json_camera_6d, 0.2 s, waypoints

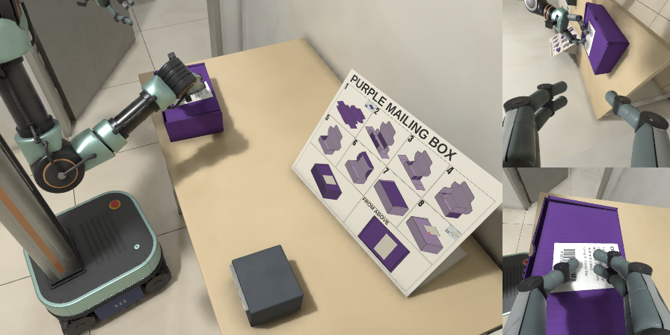R -183 -222 1144, -6 -8 99, 92 -39 2, 19, tips 0 -19 145, 12 18 147, -12 17 147. L -382 -479 1242, 80 59 -10, -20 42 88, 53, tips 0 35 146, 12 -34 146, -12 -34 147. Base. Camera 1623, -1 -65 -76
{"right": {"position": [-0.183, -0.222, 1.144], "rotation": [-0.381, -0.919, -0.101, 0.922, -0.386, 0.024], "gripper": 0.019, "thumb": [0.000, -0.019, 0.145], "index": [0.012, 0.018, 0.147], "middle": [-0.012, 0.017, 0.147]}, "left": {"position": [-0.382, -0.479, 1.242], "rotation": [-0.567, 0.683, -0.460, -0.203, 0.425, 0.882], "gripper": 0.053, "thumb": [0.000, 0.035, 0.146], "index": [0.012, -0.034, 0.146], "middle": [-0.012, -0.034, 0.147]}, "base": [0.000, 0.000, 0.000]}

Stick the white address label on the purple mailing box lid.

{"right": {"position": [-0.184, -0.233, 1.132], "rotation": [-0.383, -0.918, -0.102, 0.922, -0.387, 0.024], "gripper": 0.019, "thumb": [0.000, -0.019, 0.146], "index": [0.012, 0.017, 0.147], "middle": [-0.012, 0.018, 0.147]}, "left": {"position": [-0.384, -0.479, 1.242], "rotation": [-0.567, 0.684, -0.459, -0.203, 0.424, 0.883], "gripper": 0.052, "thumb": [0.000, 0.035, 0.146], "index": [0.012, -0.034, 0.146], "middle": [-0.012, -0.034, 0.146]}, "base": [0.000, 0.000, 0.000]}
